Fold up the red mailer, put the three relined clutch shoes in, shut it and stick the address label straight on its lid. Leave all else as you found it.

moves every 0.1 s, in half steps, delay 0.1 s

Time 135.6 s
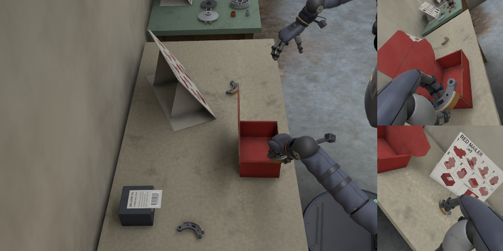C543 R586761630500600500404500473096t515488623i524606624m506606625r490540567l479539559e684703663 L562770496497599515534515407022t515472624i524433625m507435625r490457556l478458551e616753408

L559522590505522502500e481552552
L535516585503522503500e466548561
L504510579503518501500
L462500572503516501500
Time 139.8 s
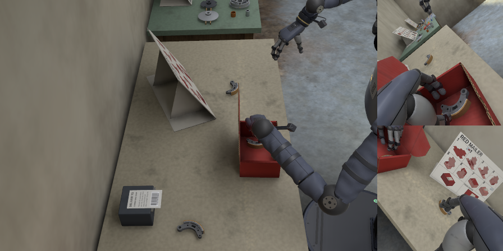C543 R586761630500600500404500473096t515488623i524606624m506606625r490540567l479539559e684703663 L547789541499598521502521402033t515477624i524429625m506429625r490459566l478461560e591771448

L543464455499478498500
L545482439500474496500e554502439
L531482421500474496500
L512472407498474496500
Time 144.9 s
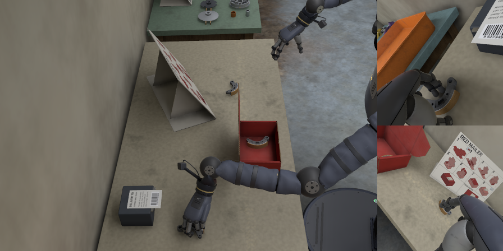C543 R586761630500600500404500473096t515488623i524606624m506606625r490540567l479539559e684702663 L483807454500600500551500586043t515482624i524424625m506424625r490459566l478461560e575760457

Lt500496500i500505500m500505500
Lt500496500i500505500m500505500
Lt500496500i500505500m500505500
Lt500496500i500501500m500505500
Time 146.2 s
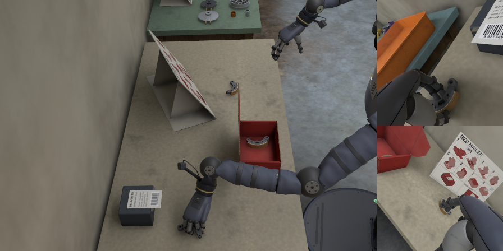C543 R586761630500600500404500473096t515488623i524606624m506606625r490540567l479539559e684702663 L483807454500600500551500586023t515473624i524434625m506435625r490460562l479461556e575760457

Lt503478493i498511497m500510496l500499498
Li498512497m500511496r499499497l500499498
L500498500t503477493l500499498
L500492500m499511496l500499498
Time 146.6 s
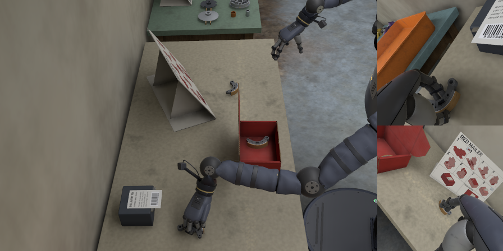C543 R586761630500600500404500473096t515488623i524606624m506606625r490540567l479539559e684702663 L483807454500600500551500586023t515472624i523434625m507435625r490459558l479460553e575760457

L500480500t503476492r500499498
L500460500i499513496m499512495l500499499
L500440500t503475491r500499499e490484487
L500420500t503474491i499514496m499513495r500499499e486478484
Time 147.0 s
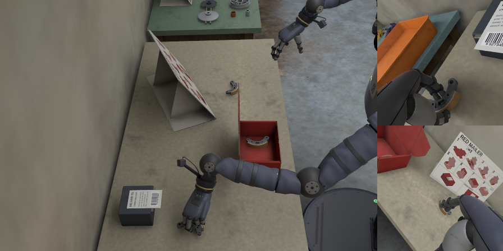C543 R586761630500600500404500473096t515488623i524606624m506606625r490540567l479539559e684702663 L483802454500600500551500586023t515472624i523434625m507435625r490458556l478458551e575759456

L499412498t503473490
L500426500r500499500
L500448500
L500472500
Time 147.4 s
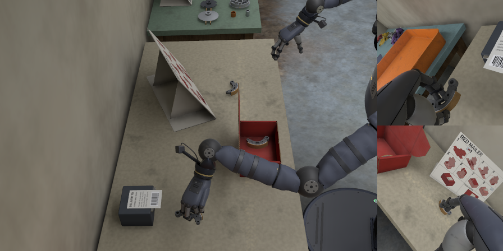C543 R586761630500600500404500473096t515488623i524606624m506606625r490540567l479539559e684702663 L483786454499600500551500586022t515472624i524434626m507435625r490457556l478458551e572755454

hold
hold
hold
L505490511500506500500
L510480522500514500500
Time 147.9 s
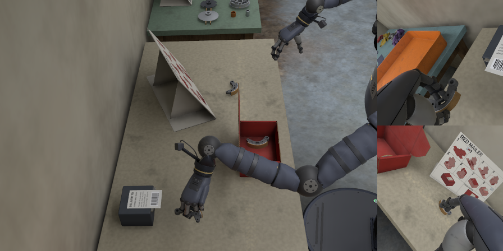C543 R586761630500600500404500473096t515488623i524606624m506606625r490540567l479539559e684702663 L483783454500600500552500586022t515472624i524434626m507435625r490457556l478458551e572754454

L515466539500528500500
L520456555500538500500
L525446566500548500500
L527442571500554500500
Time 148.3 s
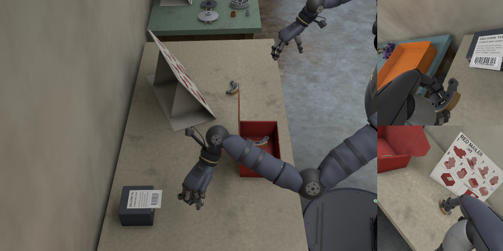C543 R586761630500600500404500473096t515488623i524606624m506606625r490540567l479539559e684702663 L486776463500600500570500572022t515472624i524434626m507435625r490457556l478458551e573755452

L527438576500556500500
L527438576500556500500e492488492
L527438576500556500500
L529438575502556499500t504474490i498514495m498514494
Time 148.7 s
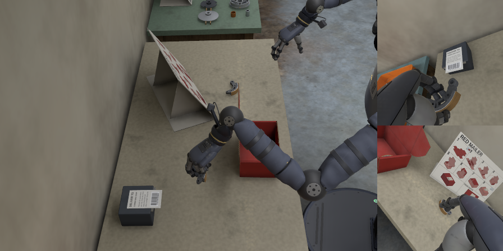C543 R586761630500600500404500473096t515488623i524606624m506606625r490540567l479539559e684702663 L492763480499600499593501537022t515472624i524434626m507435625r490457556l478458551e573755450

L527436576502556499500
L526438574500556500500
L524444570500552500500
L522450560502544499500
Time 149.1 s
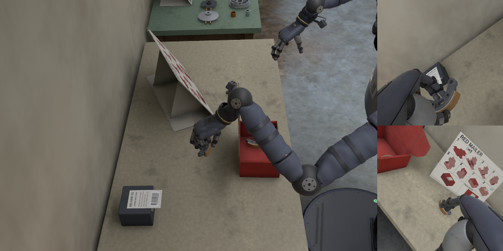C543 R586761630500600500404500473096t515488623i524606624m506606625r490540567l479539559e684702663 L497750496500600499600500497022t515472624i523434625m506435625r490457556l478458551e570751452

L518462545502532499500
L511474530502520499500
L506488513500510500500
L502496504
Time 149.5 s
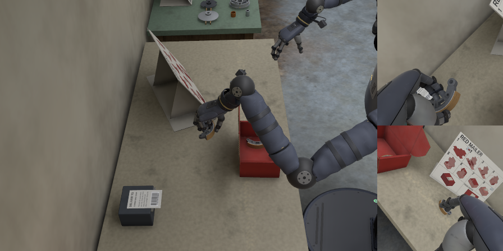C543 R586761630500600500404500473096t515488623i524606624m506606625r490540567l479539559e684702663 L500743505500600500597500475022t515472624i523434625m506435625r490457556l478458551e567747456

hold
hold
B499500501
B492500511
B481500528
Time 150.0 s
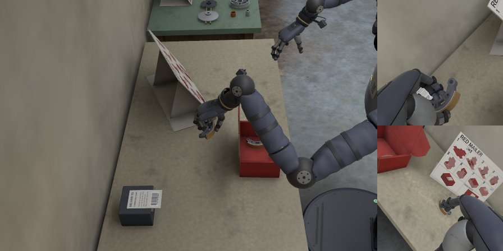C543 R586761630500600500404500473096t515488623i524606624m506606625r490540567l479539559e684702663 L500743505500600500597500475022t515472624i523434625m506435625r490457556l478458551e567747456

L506496493 B470499545
R506494493 B465498553
L508494492 B467498549
B476499534
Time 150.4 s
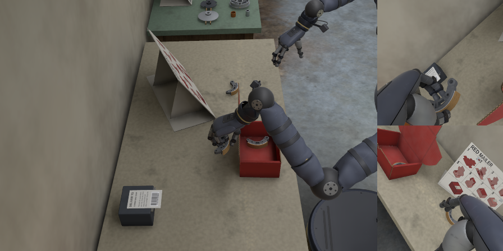C543 R585761617500600500407500462096t515488623i524606624m506606625r490540567l479539559e679703662 L515743483500600500599500486022t515472624i523434625m506435625r490457556l478458551e586747443

R496504506 B489500513
L491502510
R495504504
Lt502473491
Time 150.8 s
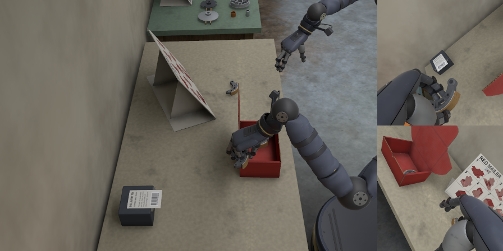C543 R586761611500600500410500456096t515488623i524606624m506606625r490540567l479539559e677703661 L524743473500600500600500492022t515472624i523434625m506435625r490457556l478458551e598747436

hold
hold
hold
hold
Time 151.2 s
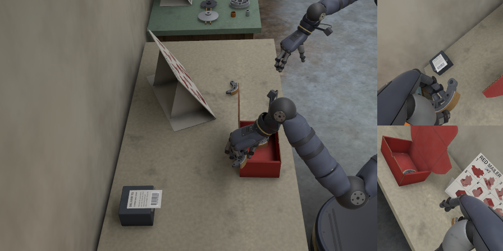C543 R586760611500600500410500457096t515488623i524606624m506606625r490540567l479539559e677703661 L524743473500600500600500492022t514472624i523434625m506435625r490457556l478458551e597747437

L498500501
hold
L504498500
L516506502500506500500
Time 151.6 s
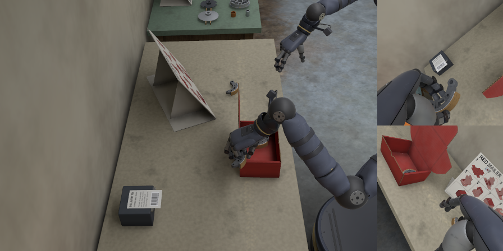C543 R586761611500600500410500457096t515488623i524606624m506606625r490540567l479539559e677703661 L523743473500600500600500492022t514472624i523434625m506435625r490457556l478458551e597747437

L531520506500512500500
L552536510500520500500
L574548513500528500500
L588558516500534500500
